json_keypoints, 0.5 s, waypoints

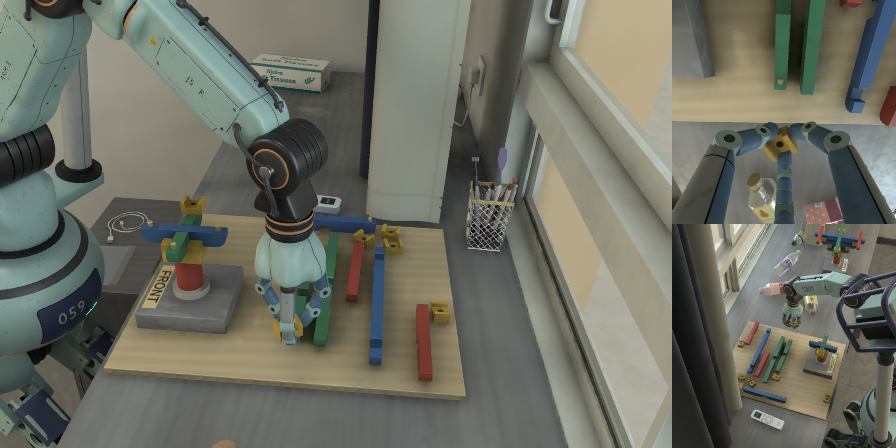R 504 -34 902, 1 0 -100, 99 -15 1, 23, tips 0 -16 147, 12 8 146, -24 14 147. Base. Camera 801 -591 1466, -33 77 -54, 91 41 3
{"arm": {"points": [502.8, -34.6, 1021.6, 483.0, -31.2, 901.4, 525.4, -37.5, 901.9], "thumb": [0.0, -16.0, 147.1], "index": [12.5, 7.6, 146.3], "middle": [-23.6, 14.4, 147.0]}, "base": [0.0, 0.0, 0.000]}

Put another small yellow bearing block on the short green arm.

{"arm": {"points": [438.4, -32.8, 1100.8, 426.5, -27.0, 980.7, 453.2, -36.1, 980.9], "thumb": [0.0, -11.7, 144.8], "index": [9.5, 6.6, 145.3], "middle": [-19.5, 9.5, 145.0]}}
